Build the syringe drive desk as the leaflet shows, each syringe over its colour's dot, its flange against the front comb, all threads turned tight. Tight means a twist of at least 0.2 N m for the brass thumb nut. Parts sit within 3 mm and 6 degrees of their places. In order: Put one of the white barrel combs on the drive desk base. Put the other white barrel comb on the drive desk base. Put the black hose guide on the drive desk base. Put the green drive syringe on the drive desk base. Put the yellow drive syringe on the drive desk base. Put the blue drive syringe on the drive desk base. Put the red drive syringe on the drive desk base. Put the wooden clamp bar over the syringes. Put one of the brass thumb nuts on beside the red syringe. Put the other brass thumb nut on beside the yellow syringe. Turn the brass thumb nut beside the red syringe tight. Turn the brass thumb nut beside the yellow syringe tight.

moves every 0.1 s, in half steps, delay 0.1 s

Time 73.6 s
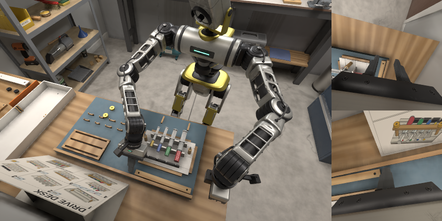C552 R465687315484587453405500532000e460636411 L542661289500600500468499405042e593619338

R541500485
R551500482
R557498480
R557500480
R557500480
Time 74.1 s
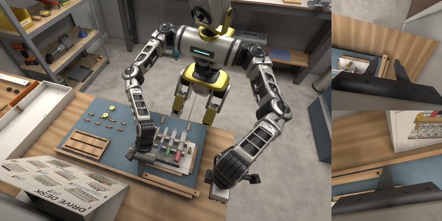C552 R478688310484587453405500532000e468636405 L542661289500600500468500405042e593619338

R555500482
R549498483
R537498487
R518494495
R500488500
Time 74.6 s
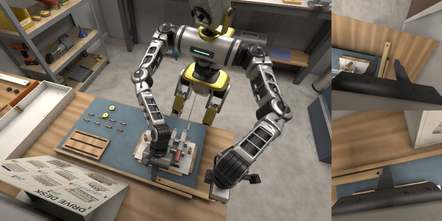C552 R490687306484587453405500532000e477635401 L542661289500600500468500405042e593619338

R492486503
R492488503
R494494502
hold
hold
